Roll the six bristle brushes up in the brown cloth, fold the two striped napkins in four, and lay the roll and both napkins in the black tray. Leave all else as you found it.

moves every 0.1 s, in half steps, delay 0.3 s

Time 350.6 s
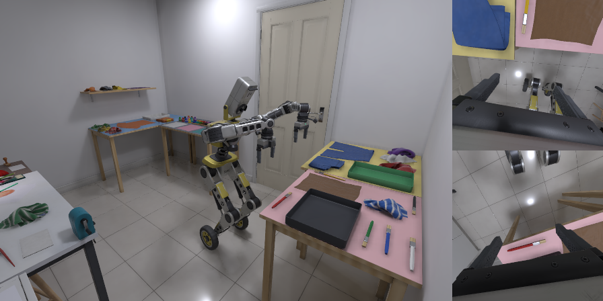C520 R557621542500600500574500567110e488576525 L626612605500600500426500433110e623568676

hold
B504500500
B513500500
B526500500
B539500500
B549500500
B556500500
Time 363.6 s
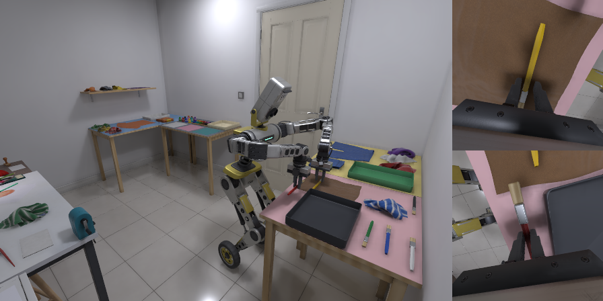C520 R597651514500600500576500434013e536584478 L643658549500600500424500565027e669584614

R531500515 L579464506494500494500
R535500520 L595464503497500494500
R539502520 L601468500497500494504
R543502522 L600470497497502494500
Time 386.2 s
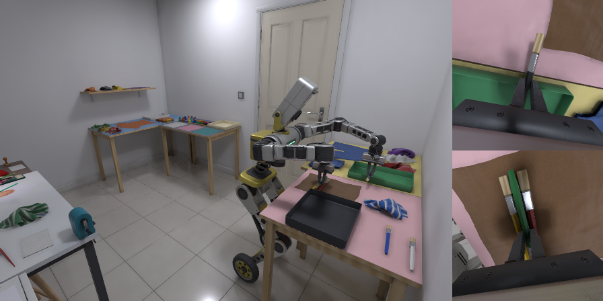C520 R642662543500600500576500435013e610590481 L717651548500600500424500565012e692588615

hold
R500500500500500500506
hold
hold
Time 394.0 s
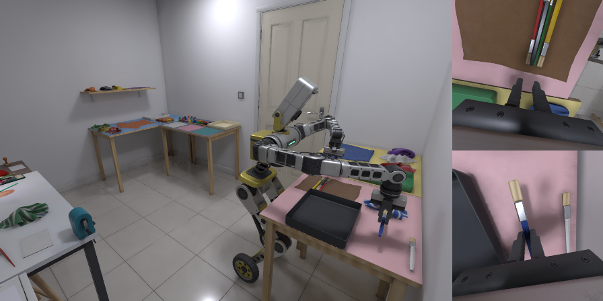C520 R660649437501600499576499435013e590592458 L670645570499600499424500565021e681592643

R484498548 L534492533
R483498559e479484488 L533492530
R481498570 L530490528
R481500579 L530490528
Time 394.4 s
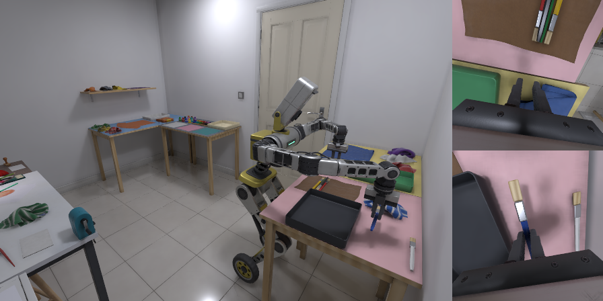C520 R656648444500600500576500434013e584591454 L679643579500600500424500565021e675596652

R483500587 L528492527
R486498591 L525494525
R485498595 L522494522
R486500598 L520494521
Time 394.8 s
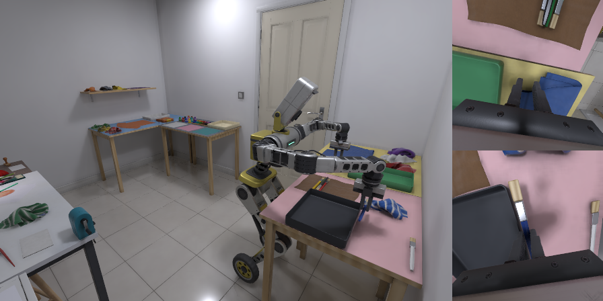C520 R652648460500600500575500434013e580588453 L686641586500600500424500565021e671598656

R486500598 L518496517
R485498595 L514498515
R487500592 L512498511
R488500590 L508498507
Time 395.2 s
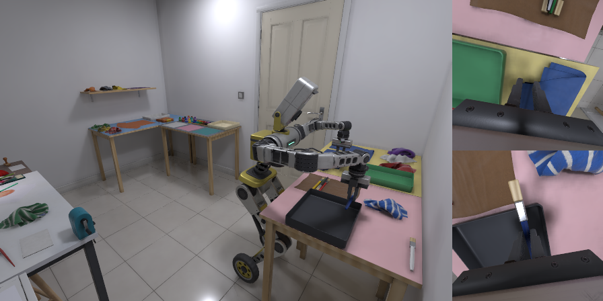C520 R649648482500600500576500434013e583586454 L691639590500600500424500565021e668599658

R490502591 L504498505
R491504594 L503500504
R491508598e547490543 L503500502
R490510603 L503500502
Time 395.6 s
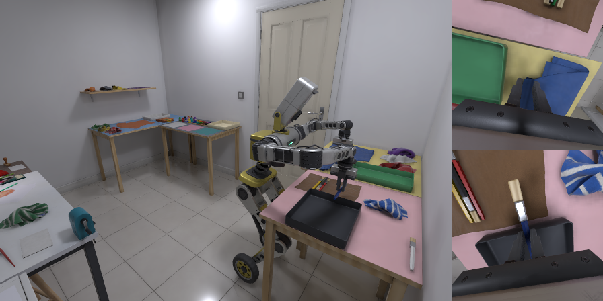C520 R646647502500600500575500434013e590585459 L693639592500600500424500565021e668600658

R492514603
R494514600 L501500503
R496516589
R497516579
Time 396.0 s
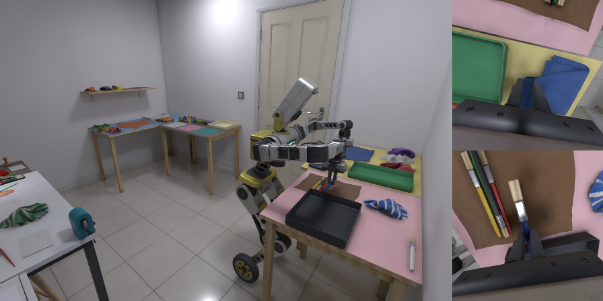C520 R644649524500600500576500434013e601584470 L693639593500600500424500565021e667600659

R497518558 L502500501
R499516538
R500516521 L500500500
R501516510
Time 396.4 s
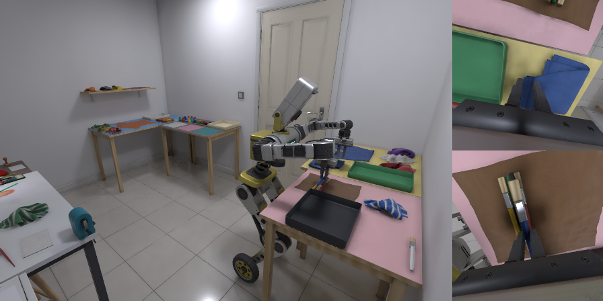C520 R643653543500600500576500435013e610585482 L693639593500600500424500565021e667600659

R503516504
R502514501
R500508500
hold
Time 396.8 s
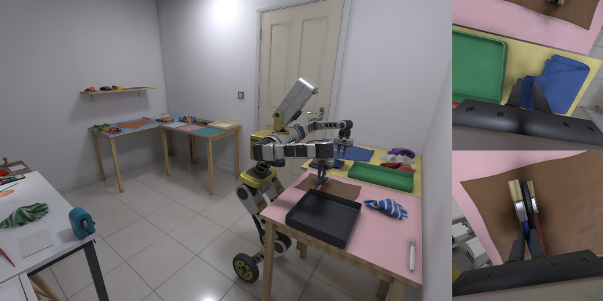C520 R643657548500600500576500434013e612587484 L694639594500600500424500565021e667600659

hold
R500504500
R500508500
R500506500
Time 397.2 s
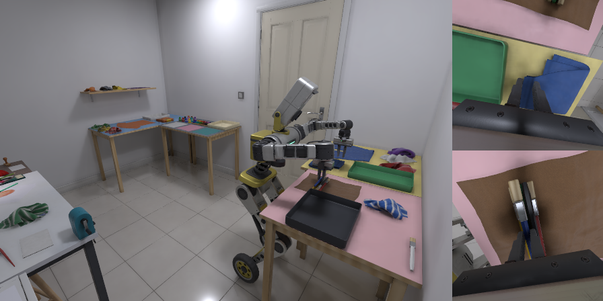C520 R644658548500600500576500434013e612588484 L694639594500600500424500565021e667600659

hold
hold
R500500500500500500507
hold
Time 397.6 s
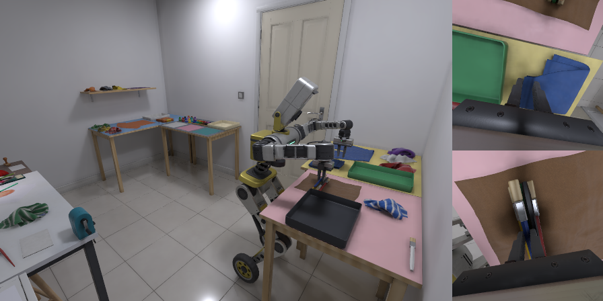C520 R643659548500600500576500434013e612588484 L694639594500600500424500565021e667600659

hold
hold
hold
hold
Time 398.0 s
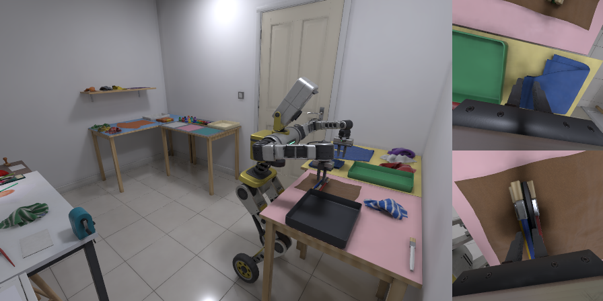C520 R643659548500600500576500434020e612588484 L694639594500600500424500565021e667600659

R499482497
R500466496
R500464491
R500470488
R498478478498498499500
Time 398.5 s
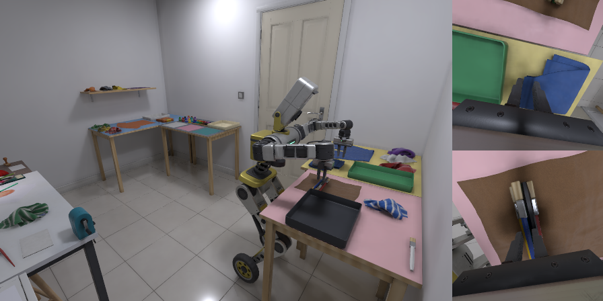C520 R643656547500600500575500434020e611586484 L694639594500600500424500565021e667600659

R498484467497498498500
R499486453496500495500
R499488440496500495500
R498490426496500495500
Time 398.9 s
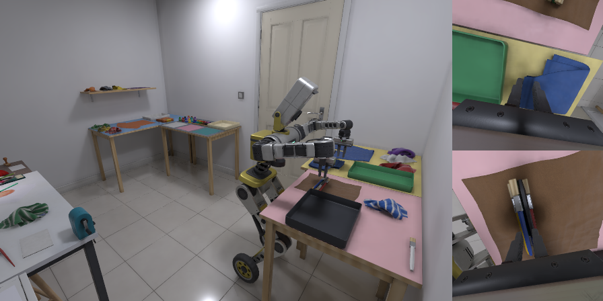C520 R643650542501600499576498435020e609583480 L694639594500600500424500565021e667600659

R498490414496498495500
R499492408496498495500
R499494403496500495500
R500494402496500495500
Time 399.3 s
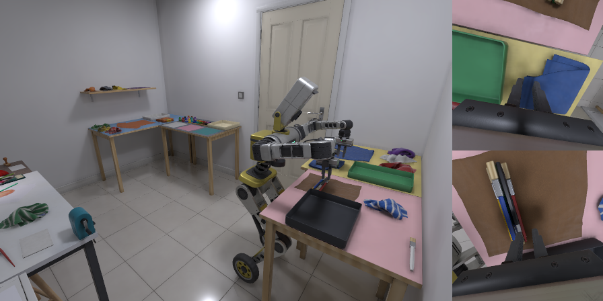C520 R643648526505600496576493436020e600581469 L694639594500600500424500565021e667600659

R505494402496498495503
R507496405495498497500
R508498408495500497500
R512500410494500494500e458500476
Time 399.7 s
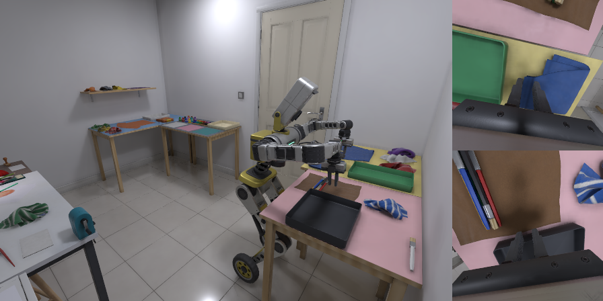C520 R643646505509599493576489437023e587582458 L694639594500600500424500565021e667600659

R515500412495500493500e462498481
R520500408493500492500
R522500404492500493500
R523502403492500493500
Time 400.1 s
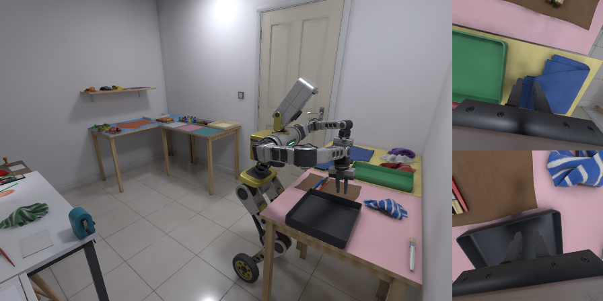C520 R646646485513599490576483437023e578582452 L694639594500600500424500565021e667600659

R525502399493500492500
R526502397493500492500
R528502401493500492500
R528502406493500492500
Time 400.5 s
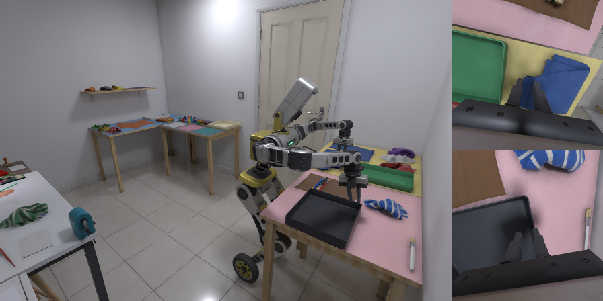C520 R651646463518597485575476438023e572585449 L694639594500600500424500565021e667600659

R530502409493500492500
R530504414493500492500
R531504421492500493500
R532504431492500493500
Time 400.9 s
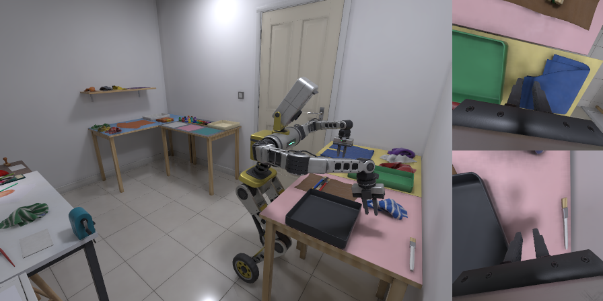C520 R657647441524595480573469440023e572588449 L694639594500600500424500565021e667600659

R533506441493500492500
R531510449495500493500
R530516455
R527522460497500496500
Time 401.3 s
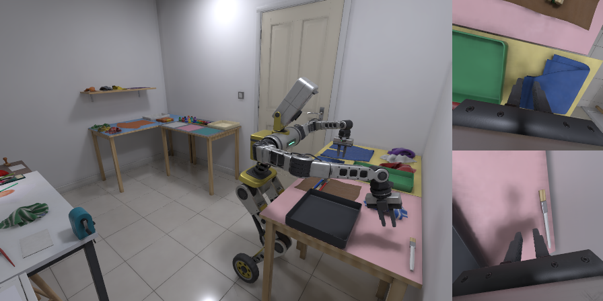C520 R664648425529593476572462441023e577592450 L694639594500600500424500565021e667600659

R525530464
R523536467497500498500
R522534473497500498500
R513522485
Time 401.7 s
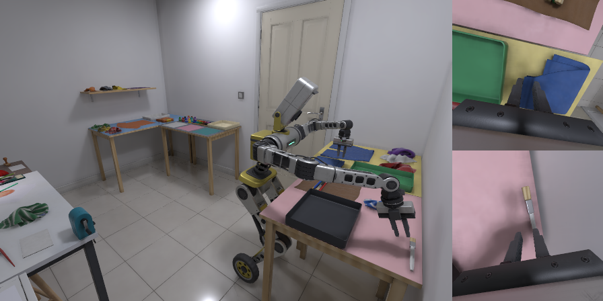C520 R670653416531591474571460442023e585597454 L694639594500600500424500565021e667600659

hold
hold
hold
R505508496
